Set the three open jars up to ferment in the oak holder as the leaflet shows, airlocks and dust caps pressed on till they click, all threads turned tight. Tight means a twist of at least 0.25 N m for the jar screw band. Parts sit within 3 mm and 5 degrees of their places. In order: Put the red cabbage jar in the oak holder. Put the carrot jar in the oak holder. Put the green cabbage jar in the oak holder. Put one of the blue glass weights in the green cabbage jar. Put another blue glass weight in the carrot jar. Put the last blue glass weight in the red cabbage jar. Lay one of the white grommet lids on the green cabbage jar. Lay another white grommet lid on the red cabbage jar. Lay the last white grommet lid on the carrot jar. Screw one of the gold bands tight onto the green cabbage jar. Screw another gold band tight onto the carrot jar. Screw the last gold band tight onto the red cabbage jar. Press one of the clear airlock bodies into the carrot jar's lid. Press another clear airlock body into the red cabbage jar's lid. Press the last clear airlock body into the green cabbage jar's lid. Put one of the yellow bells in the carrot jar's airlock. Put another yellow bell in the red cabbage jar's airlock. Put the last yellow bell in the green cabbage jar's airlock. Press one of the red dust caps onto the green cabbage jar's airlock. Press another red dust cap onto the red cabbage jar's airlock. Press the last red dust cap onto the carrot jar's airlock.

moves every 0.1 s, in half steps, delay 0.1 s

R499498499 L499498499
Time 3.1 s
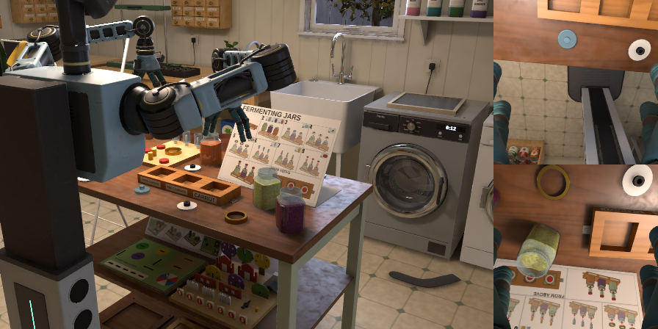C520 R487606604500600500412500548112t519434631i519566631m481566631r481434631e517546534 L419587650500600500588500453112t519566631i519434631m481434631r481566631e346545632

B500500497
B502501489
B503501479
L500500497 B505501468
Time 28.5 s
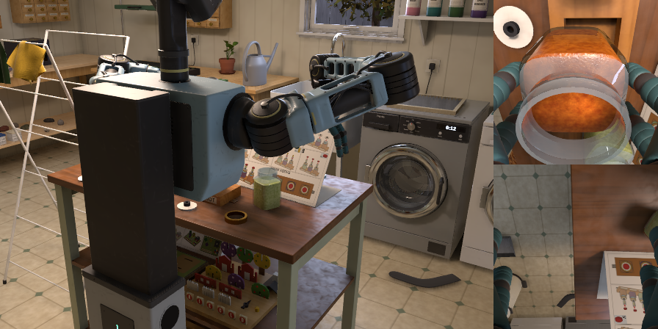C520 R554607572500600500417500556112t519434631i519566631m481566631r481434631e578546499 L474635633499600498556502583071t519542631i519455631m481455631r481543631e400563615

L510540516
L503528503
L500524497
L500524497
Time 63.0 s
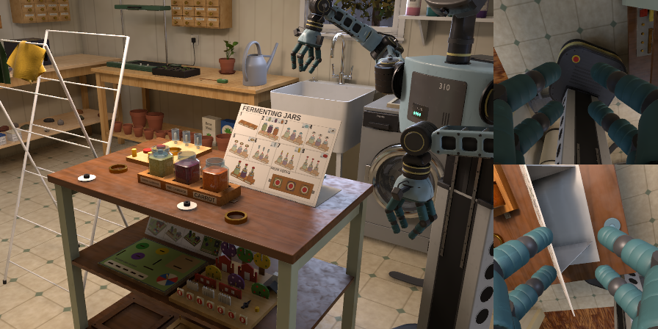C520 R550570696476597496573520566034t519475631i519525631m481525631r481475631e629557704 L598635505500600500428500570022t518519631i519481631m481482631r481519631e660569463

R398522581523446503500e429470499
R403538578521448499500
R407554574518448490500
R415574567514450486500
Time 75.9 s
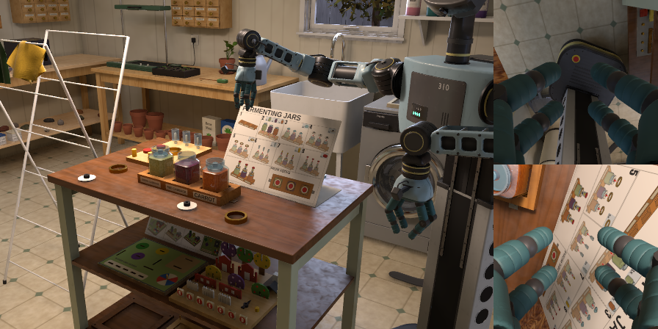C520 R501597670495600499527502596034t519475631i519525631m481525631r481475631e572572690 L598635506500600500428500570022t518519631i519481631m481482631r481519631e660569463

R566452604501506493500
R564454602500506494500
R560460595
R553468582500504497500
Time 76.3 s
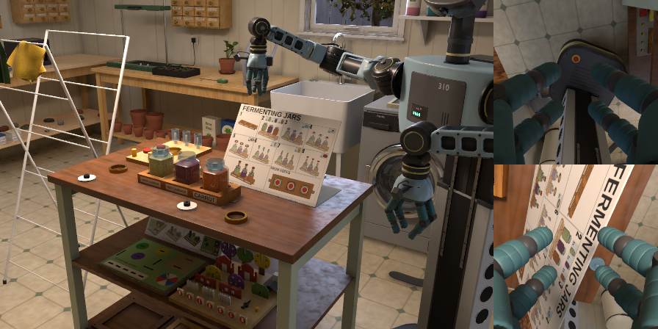C520 R512589688498600500530501595034t519475631i519525631m481525631r481475631e583563698 L598635506500600500428500570022t518519631i519481631m481482631r481519631e660569463

R539480560
R528492540
R515498519
hold
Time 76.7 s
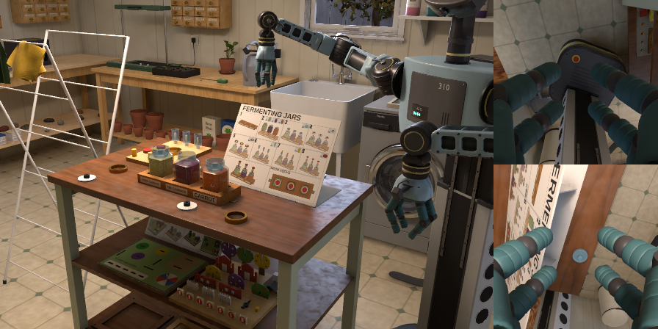C520 R519585701499600499532501595034t519475631i519525631m481525631r481475631e591557701 L598635506500600500428500570022t518519631i519481631m481482631r481519631e660569463

hold
hold
B502502497
B508507487
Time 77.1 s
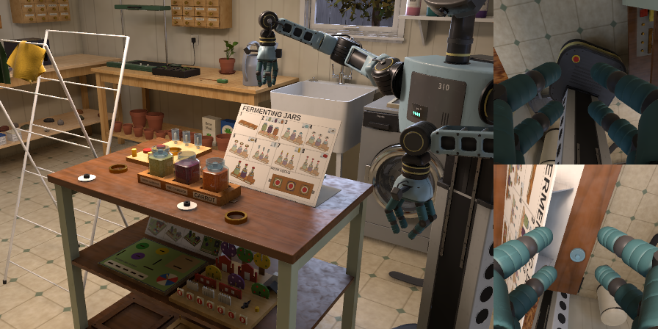C520 R520585702500600499532501595034t519475631i519525631m481525631r481475631e592557701 L597635506500600500428500570022t518519631i519481631m481482631r481519631e660569463

B517515472
B526522457
B534528445
R499498493 B540532436
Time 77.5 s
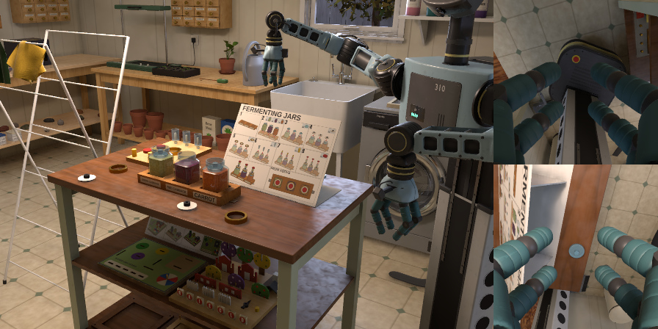C520 R527585705500600499541501591034t519475631i519525631m481525631r481475631e597557698 L586635502500600500435500576022t518519631i519481631m481482631r481519631e647569455

B544535429
B546537426
B546537426
B544535429
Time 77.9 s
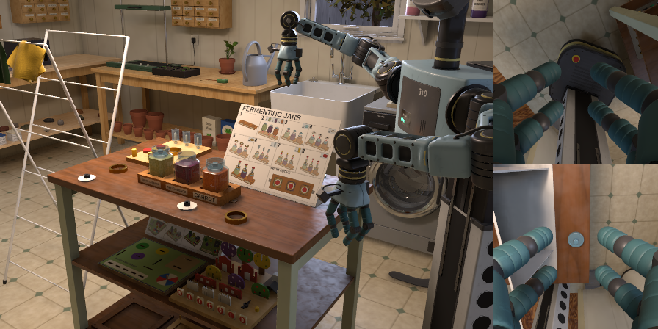C520 R542585708500600500559501581034t519475631i519525631m481525631r481475631e608557687 L557635497500600500453500588022t518519631i519481631m481482631r481519631e609569440

B540532435
B534528445
B526522458
B517514472
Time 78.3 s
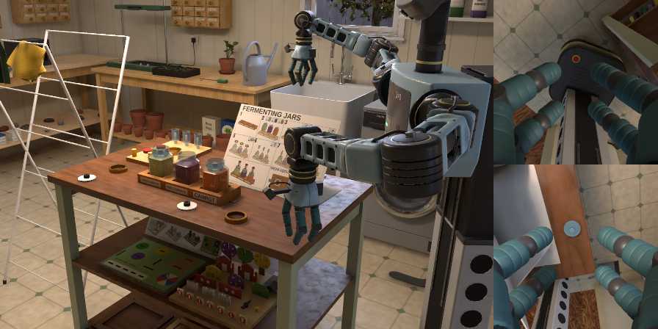C520 R554585708500600500573500569034t519475631i519525631m481525631r481475631e618557675 L531635498501600500469500595022t518519631i519481631m481482631r481519631e570569432

B508507486
hold
hold
hold
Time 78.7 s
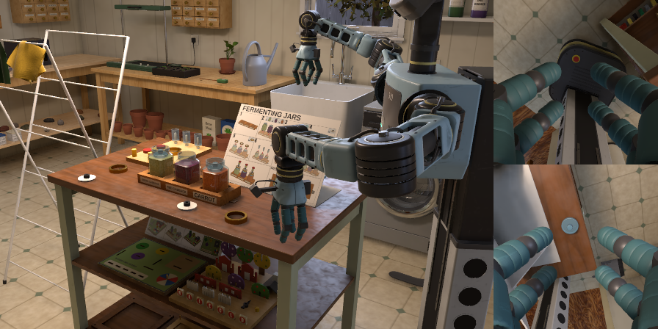C520 R558585708499600500575501566034t519475631i519525631m481525631r481475631e620557672 L527635500500600500473500596022t518519631i519481631m481482631r481519631e560569431

hold
hold
hold
hold
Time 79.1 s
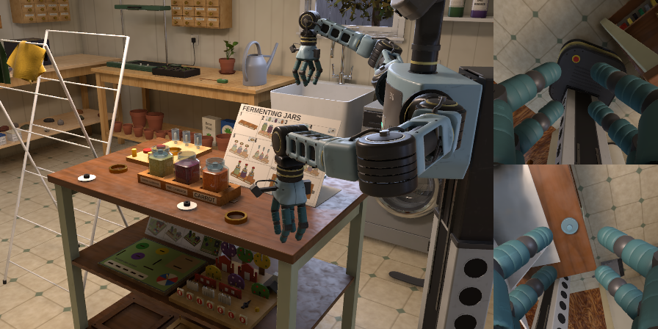C520 R557585708500600500575500566034t519475631i519525631m481525631r481475631e620557672 L527635500501600500473500596022t518519631i519481631m481482631r481519631e560569432

hold
R506512494
R507530487e521480493
R511560477500496500500e540472486
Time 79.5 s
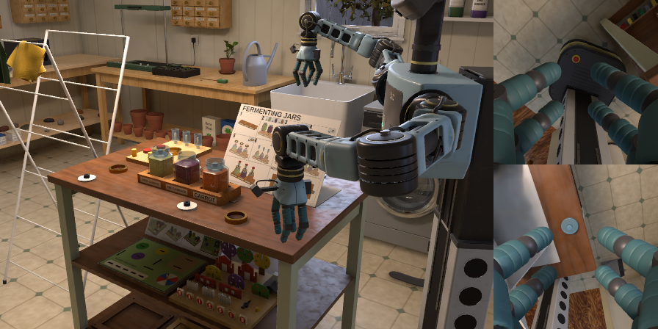C520 R558586708500600500575501566034t519475631i519525631m481525631r481475631e620557672 L527635500500600500473500596022t518519631i519481631m481482631r481519631e560569431

R517586469500492500500
R520608463500488500500
R523618461499486501500
R522622459499484501500
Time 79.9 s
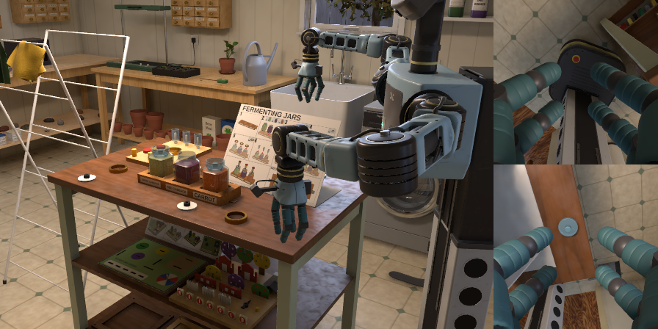C520 R560602703500600500572500570034t519475631i519525631m481525631r481475631e628552669 L527635500500600500473500596022t518519631i519481631m481482631r481519631e560569431

R523622458499482501500
R523622458499482501500
R523622458500482500500
R522622459500484500500
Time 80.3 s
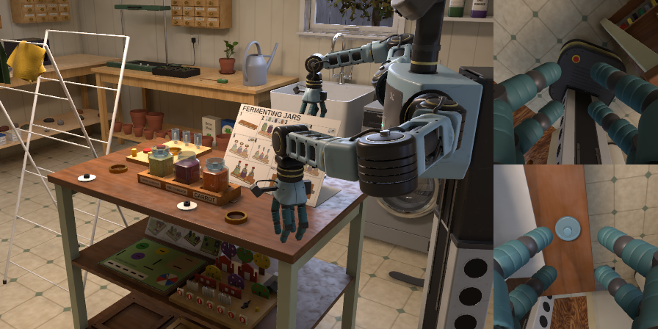C520 R564625696500600500564500577034t519475631i519525631m481525631r481475631e632551667 L527635500500600500473500596022t518519631i519481631m481482631r481519631e560569432

R522618459501484501500e493516507
R520608463500488503500
R517594466500492503500
R514570475500496500500
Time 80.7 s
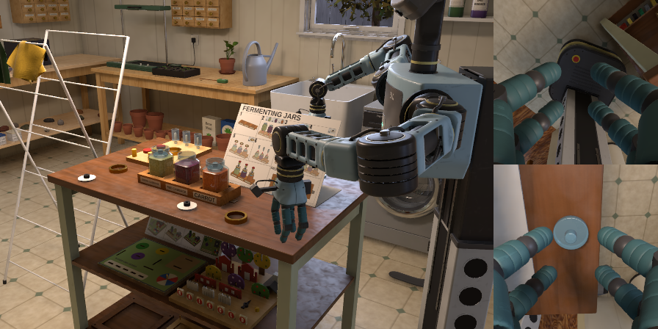C520 R567646690500600500557500582034t519475631i519525631m481525631r481475631e631553668 L527635500500600500473500596022t518519631i519481631m481482631r481519631e560569432

R510546482
R506522492
hold
R501500499
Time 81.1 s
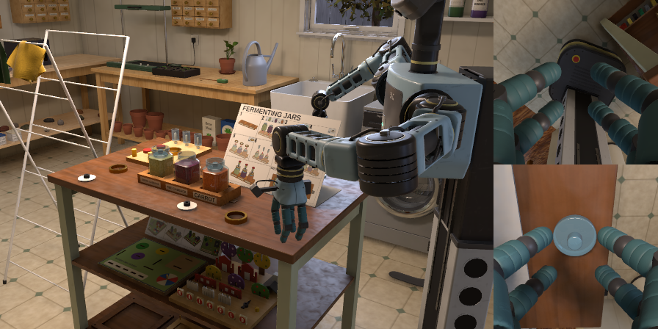C520 R569654687500600500556500583034t519475631i519525631m481525631r481475631e629555669 L527635500500600500473500596022t518519631i519481631m481482631r481519631e560569432

hold
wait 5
R509504494
R517512489
R531526480
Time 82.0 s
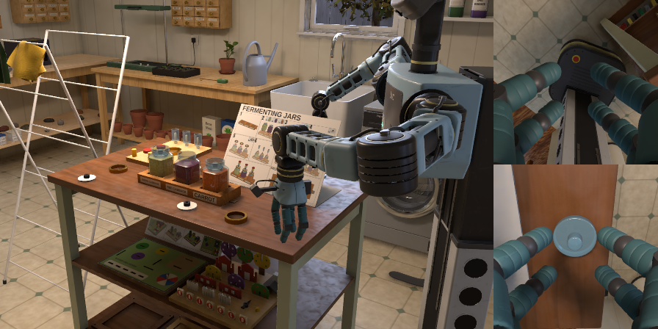C520 R569654687500600500556500583034t519475631i519525631m481525631r481475631e629555669 L527635500500600500473500596022t518519631i519481631m481482631r481519631e560569432

R540538475
R534546478
R521548487t500507499i500495500m500495500r500505500
R509540494t500502499i500499500m500499500r500501500
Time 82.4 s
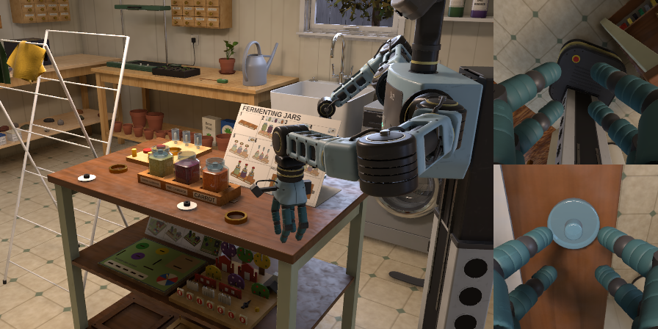C520 R574660683500600500556500583034t519475631i519525631m481525631r481475631e629554669 L527635500500600500473500596022t518519631i519481631m481482631r481519631e560569432

R503530497t500505499i500493499m500493499r500507499
R503516497t500504500i500496500m500496500r500504500
hold
R503500497501500501500t500503501i500497501m500497501r500503501
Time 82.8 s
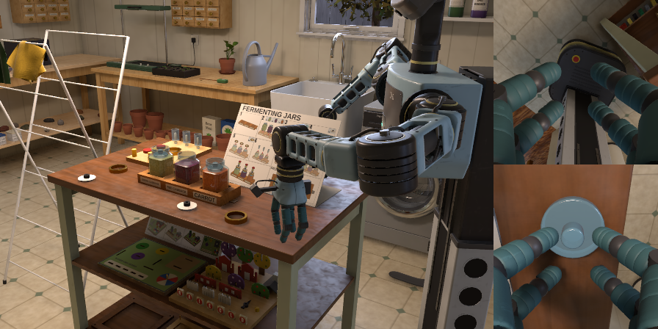C520 R575667683500600500556500583023t519480630i519520630m481520630r481480630e627556670 L527635500500600500473500596022t518519631i519481631m481482631r481519631e560569432

Rt500504501i500497501m500496501r500504501
Ri500496500m500496500r500504500
R501502501t500503499i500496499m500495499r500505499
Rt500507497i500490496m500490496r500510496
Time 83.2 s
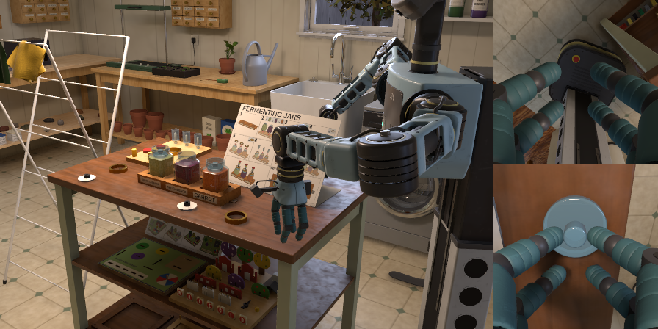C520 R575666682499600500556500583016t519484631i519516631m481516631r481484631e627556670 L527635500500600500473500596022t518519631i519481631m481482631r481519631e560569432

Rt500509496i500486494m500487494r500513494
R503498500i500488496m500490496r500510496
R503496500i500488496
R503486500t500509497i500487495m500495498r500505498
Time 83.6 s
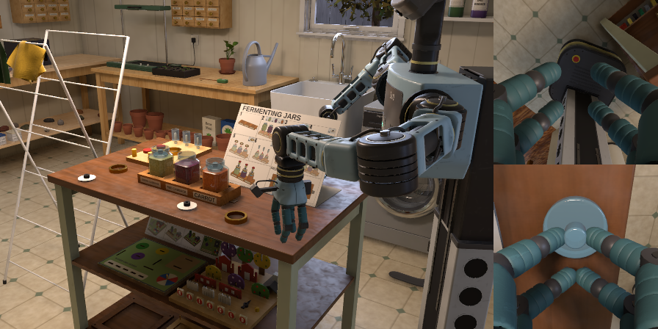C520 R575667682499600500556500583013t519486630i519514630m481506627r481494627e627556670 L527635500500600500473500596022t518519631i519481631m481482631r481519631e560569432

R501472499
R501446499500498500500t500508497i500488495m500496498r500504498
R501422499500496500500t500507498i500489496m500497499r500503499e537474480
R500402497500494500500i500490496e545468475
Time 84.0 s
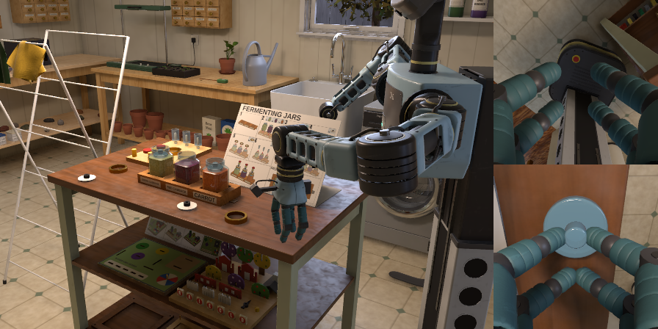C520 R575662683500600500556500583012t519486630i519514630m481506628r481494628e629554669 L527635500500600500473500596022t518519631i519481631m481482631r481519631e560569432

R499392496500492500500t500506498m500498499r500502499e545470472
R497380497500488500500i500491497m500499500r500501500
R497372497499484499500t500505498i500492497
R494366497497482500500m500501500r500500501
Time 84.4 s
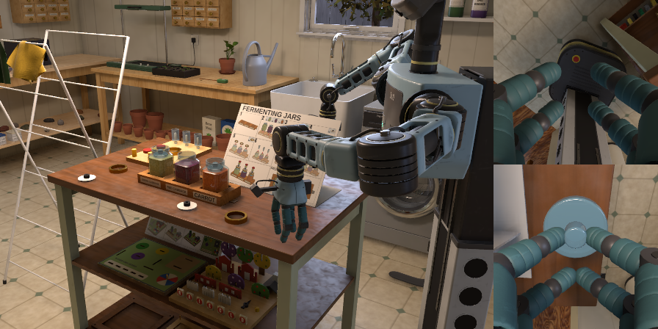C520 R575644682499600501551500586013t519486631i519514630m481507628r481493628e637548664 L527635500500600500473500596022t518519631i519481631m481482631r481519631e560569432

R492366494497480500500t500504499i500493498
R490366493499478499500i500494498m500501500r500499500e524490482
R487366493499476499500
R483366491499476499500t500504499
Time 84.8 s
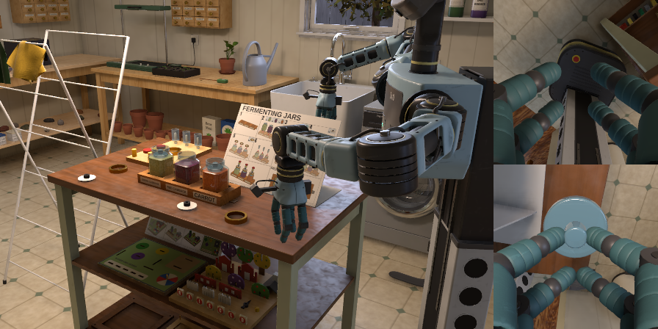C520 R573620682499600500541500591013t519485631i519515631m481508628r481493629e643543659 L527635500500600500473500596022t518519631i519481631m481482631r481519631e560569432

R477368489499476499500i500495498m500501501r500499500
R470370484500474500500t500503499
R462374481499472501500r500499501
R448386476497472500500m500501500
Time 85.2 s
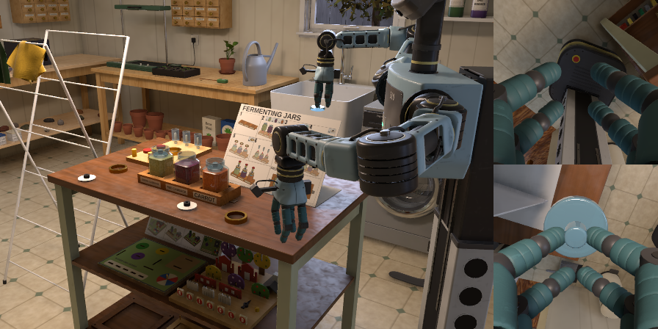C520 R569597680500600500527500596014t519485631i519515631m481509629r481492629e643542659 L527635500500600500473500596022t518519631i519481631m481482631r481519631e560569432

R434404470497472500500r500499500e426496533
R415442463499474499500i500496499m500501500r500499500e413490532
R403480455500474500500e408486526
R396514445499474501500i500495498e406490522
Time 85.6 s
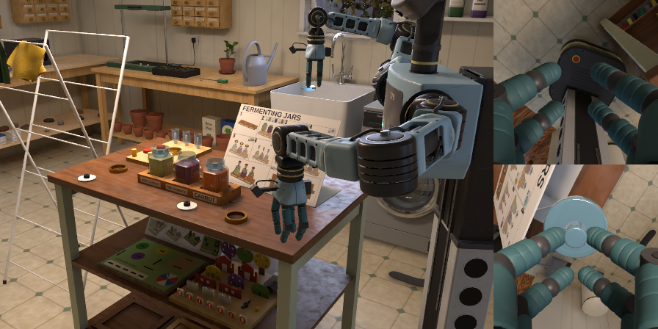C520 R558579676500600500510500599014t519485631i519515631m481510629r481491629e632542664 L527635500500600500473500596022t518519631i519481631m481482631r481519631e560569432

R399534434499472501500t500504499i500493498m500499500r500501500e409500519
R409546419497472503500m500498500e415502513
R423552407499472504500r500502500
R443552393499472504500m500499500r500501500
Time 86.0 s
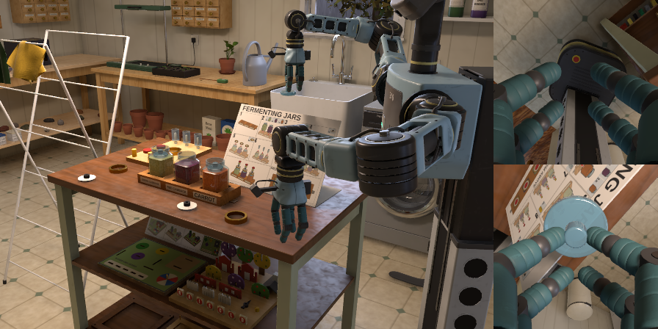C520 R540584665501600500493500600014t519485631i519515631m481509629r481491629e615540667 L527635500500600500473500596022t518519631i519481631m481482631r481519631e560569432

R464550384499474504500t500503499i500495498m500501500r500499500e449492497
R487548375497474503500i500496499m500503501r500497501
R504548373497476503500t500502499i500497499
R517554377497476503500i500498499m500503501r500497501
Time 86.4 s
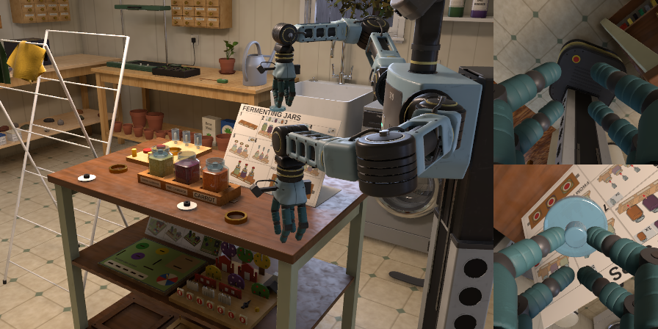C520 R532593645501600501477500597014t519485631i519515631m481509629r481491629e605537666 L527635500500600500473500596022t518519631i519481631m481482631r481519631e560569432

R521562381496478501500t500501500m500503501
R522576394496480501500t500502500i500496499m500501500r500499500
R519590405496482501500t500503499i500494498m500498499r500502499
R516606425496484501500t500504499
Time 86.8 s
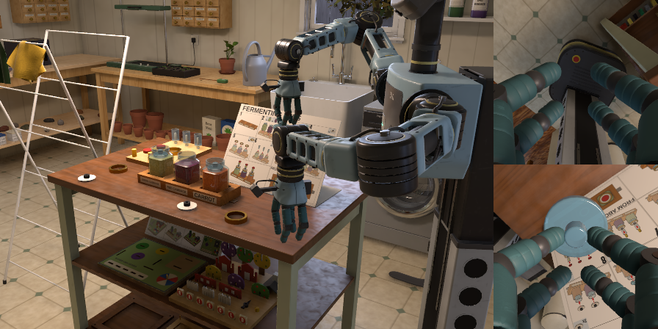C520 R534604625501600501464499593015t519485631i519516631m481512630r481488630e598533663 L527635500500600500473500596022t518519631i519481631m481482631r481519631e560569432

R513614442496486501500
R510610462t500503499i500495499
R507598476i500496499m500501501r500499501
R506576489497498503500t500502499
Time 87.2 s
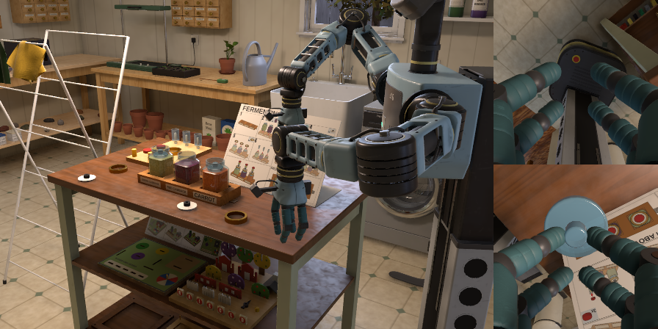C520 R536623613501600500456500590014t519485631i519515631m481510629r481490629e586532659 L527635500500600500473500596022t518519631i519481631m481482631r481519631e560569432

R506554494i500497499m500502501r500498501
R504530499
Ri500498499m500502500r500498500
Rt500501500
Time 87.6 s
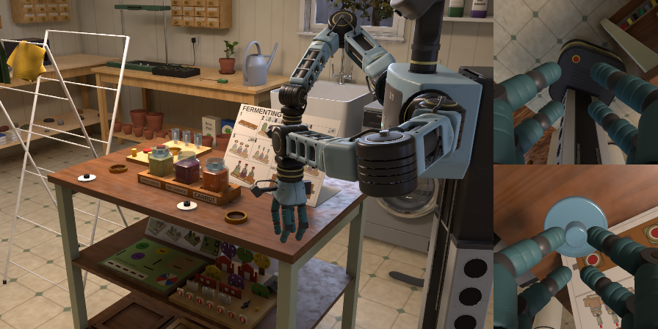C520 R537635612500600499455501589014t519485631i519516631m481512630r481489630e579534657 L527635500500600500473500596022t518519631i519481631m481482631r481519631e560569431

Rt500502500i500497499r500499500
Rt500503499i500494498m500498499r500503499
Rt500504499i500493498m500496499r500504499
Ri500494498m500497499r500503499 B500502497
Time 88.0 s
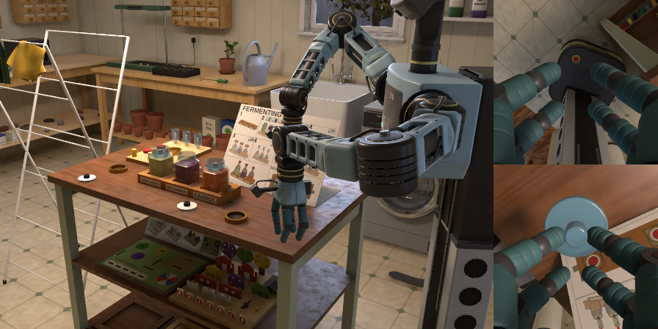C520 R537635612500600499455501589014t519485631i519516631m481513630r481488630e579534657 L527635500500600500473500596022t518519631i519481631m481482631r481519631e560569431

Rt500503499m500499500r500501500 B501506490
Rt500502499i500496499r500499500 B501512483
Ri500497499m500502501r500498501 B502517476
B503521469
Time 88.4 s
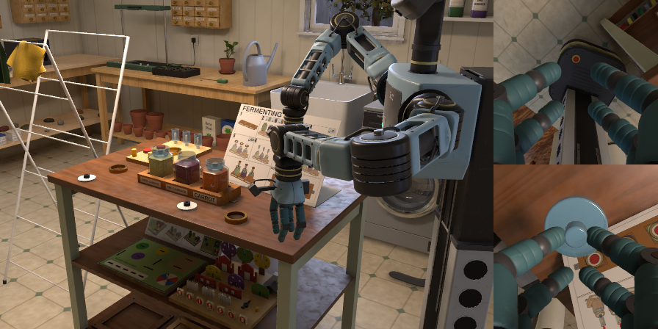C520 R538635612500600499458501591014t519485631i519515631m481510630r481490630e582534656 L525635500500600500476500597022t518519631i519481631m481482631r481519631e556569431

Rm500502501r500498501 B504525462
Ri500498499 B504529455
B505533449
Rt500501500 B506537444
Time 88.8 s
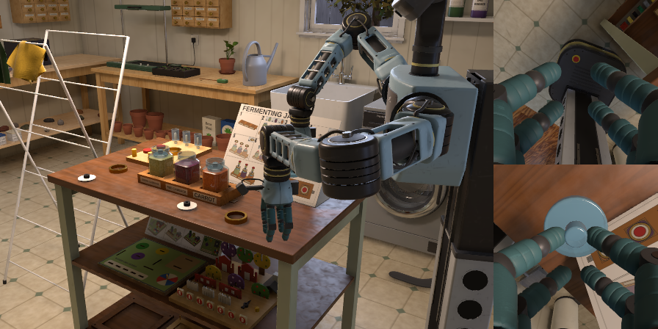C520 R544635610500600499468501595014t519485631i519516631m481512630r481488631e592534649 L518635500500600500486500599022t518519631i519481631m481482631r481519631e542569428

Ri500497499 B506541439
Rt500502500i500496499 B507544434
Ri500497499 B508547429
B508549425
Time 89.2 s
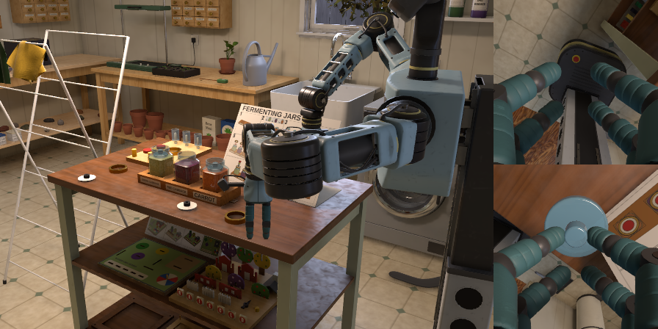C520 R552635606500600499485501599015t519485632i519516631m481512631r481488631e606534636 L508635503500600500504500600022t518519631i519481631m481482631r481519631e518569428

B509551422
Rt500501499m500501500r500499500 B509553420
Ri500498500 B510555417
B510556415
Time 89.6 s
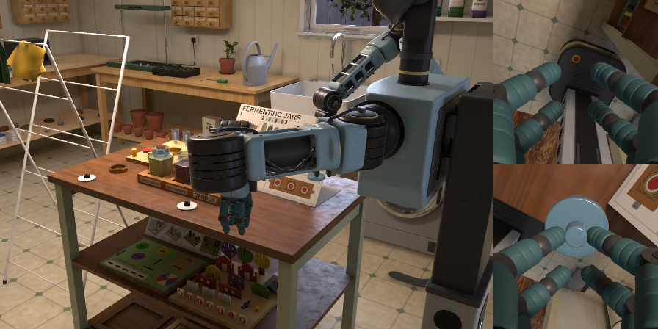C520 R562635600499600499508501600015t519485632i519516631m481512631r481488631e621534616 L495635509500600500527500596022t518519631i519481631m481482631r481519631e488569434

B510557414
Rt500503499i500495498m500498499r500502499 B510557414
Ri500494498m500497499r500503499 B510556414
B510556415
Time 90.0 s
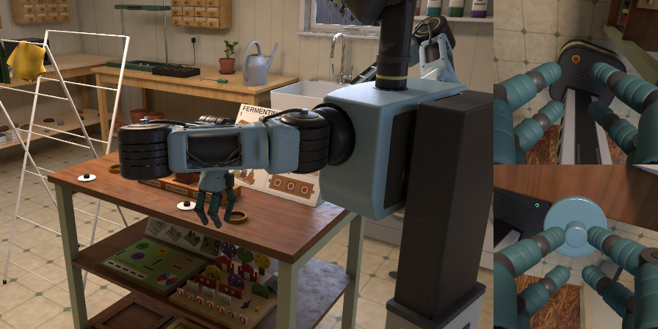C520 R570635589499600499533501594015t519485631i519516631m481513630r481487630e632534591 L482635519500600500550500587022t518519631i519481631m481482631r481519631e457569448

Rt500504499i500494498m500498499r500502499 B510555416
B510554418
Rt500503499i500495498 B509552421
B509550424
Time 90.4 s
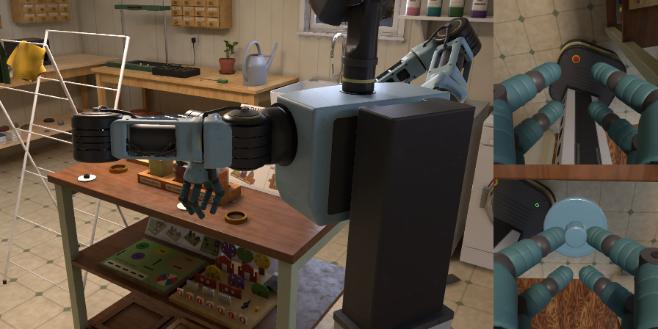C520 R576635578499600500555501583014t519485631i519515631m481510629r481490629e636534564 L473635531500600500570500571022t518519631i519481631m481482631r481519631e431569469

Ri500496499m500501501r500499501 B508548428
R501500499 B507545432
B507542437
B506538442
